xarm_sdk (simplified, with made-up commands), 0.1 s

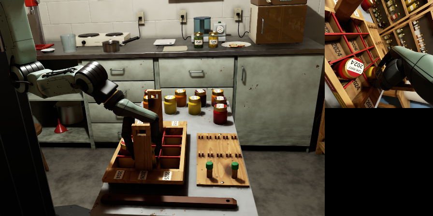R 573 -57 82, 23 -29 -93, 78 62 0, 28, tips 20 24 148, 20 87 150, 8 54 75, -13 52 68. Base. Camera 952 -715 531, -40 83 -38, 91 42 -5
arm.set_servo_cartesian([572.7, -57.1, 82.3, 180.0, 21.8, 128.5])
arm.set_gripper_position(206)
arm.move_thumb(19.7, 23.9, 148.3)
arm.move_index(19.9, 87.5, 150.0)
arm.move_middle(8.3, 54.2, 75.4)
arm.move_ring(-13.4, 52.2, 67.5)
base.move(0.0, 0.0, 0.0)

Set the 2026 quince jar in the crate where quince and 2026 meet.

arm.set_servo_cartesian([572.4, -56.8, 81.4, 179.9, 21.9, 128.5])
arm.set_gripper_position(215)
arm.move_thumb(19.6, 22.6, 148.4)
arm.move_index(20.5, 89.1, 150.0)
arm.move_middle(8.3, 53.6, 75.7)
arm.move_ring(-13.3, 51.6, 67.4)
